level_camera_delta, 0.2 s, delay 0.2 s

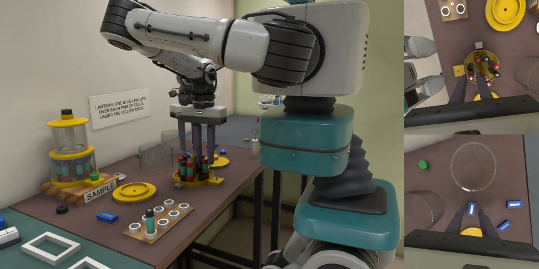R -58 324 1092, 0 100 0, 81 0 59, 42. L 2 301 860, 0 100 0, -87 0 49, 29. Base. Camera 367, -1 25 97, 100 2 0

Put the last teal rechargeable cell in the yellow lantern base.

R500500500 L490427473 B500500500
